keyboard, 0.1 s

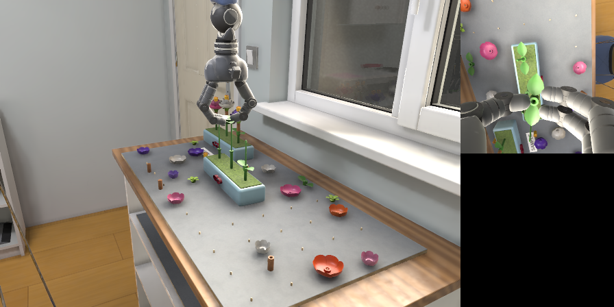R -11 259 931, -1 100 0, -97 -1 -26, 13, tips 0 -21 159, 15 15 160, -15 14 160. Base. Camera 469, 0 35 94, 100 0 0

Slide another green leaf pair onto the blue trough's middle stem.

> d3 f2 w10 q2 x13
